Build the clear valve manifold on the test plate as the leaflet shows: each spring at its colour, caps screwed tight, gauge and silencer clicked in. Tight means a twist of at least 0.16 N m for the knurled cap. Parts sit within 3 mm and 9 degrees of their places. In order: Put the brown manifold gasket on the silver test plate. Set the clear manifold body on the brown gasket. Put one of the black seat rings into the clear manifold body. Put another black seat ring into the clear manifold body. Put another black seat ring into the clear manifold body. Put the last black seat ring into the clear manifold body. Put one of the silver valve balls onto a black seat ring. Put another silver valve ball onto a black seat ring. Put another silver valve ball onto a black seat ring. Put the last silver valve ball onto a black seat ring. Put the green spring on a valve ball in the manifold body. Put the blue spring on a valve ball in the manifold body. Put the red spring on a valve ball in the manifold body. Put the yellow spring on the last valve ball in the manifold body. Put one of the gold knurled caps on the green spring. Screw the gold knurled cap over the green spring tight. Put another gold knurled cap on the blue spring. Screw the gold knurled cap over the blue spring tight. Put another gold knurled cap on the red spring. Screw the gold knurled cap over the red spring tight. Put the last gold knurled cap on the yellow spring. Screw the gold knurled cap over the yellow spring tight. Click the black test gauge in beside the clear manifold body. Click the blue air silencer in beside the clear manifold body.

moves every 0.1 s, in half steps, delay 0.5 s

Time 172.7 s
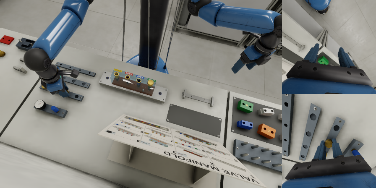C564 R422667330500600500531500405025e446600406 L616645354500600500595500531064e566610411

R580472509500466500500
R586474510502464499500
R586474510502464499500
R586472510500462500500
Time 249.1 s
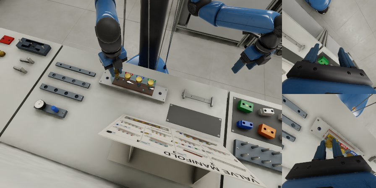C564 R479650347500600500590500543025e464607423 L616645354500600500595500531064e566610411

R498498501498608501500
R498498501500610500500
R498498501500610500500
R500498500500610500500
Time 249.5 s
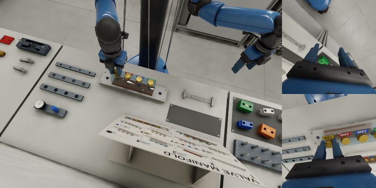C564 R479650347500600501592500462025e464607423 L616645354500600500595500531064e566610411

R498498501500610500500
R498498501500608500500
R498498501500608500500
R498498501500610500500
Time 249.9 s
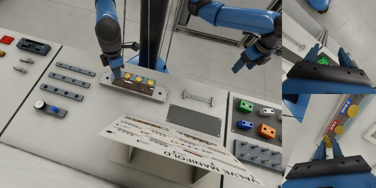C564 R479650347500600500534500406025e464607423 L616645353500600500595500531064e566610411

R499498502500602500510
R499498502500562500500
R501498502500522500500
hold
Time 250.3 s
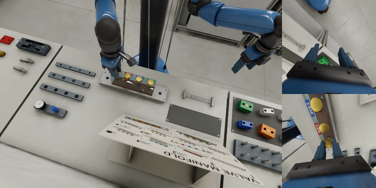C564 R479650347501600500453500412025e464607424 L616645353500600500595500531064e566610411

R500500500500492500500
R500500500500452500500
R500500500500412500500
R500500500500394500500
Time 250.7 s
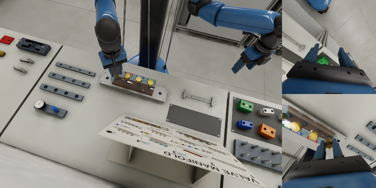C564 R479650347500600500408500461033e464607424 L616645353500600500595500531064e566610411

R500500500500392500500
R500500500500392500500
R500500500500390500500
R500500500500390500500
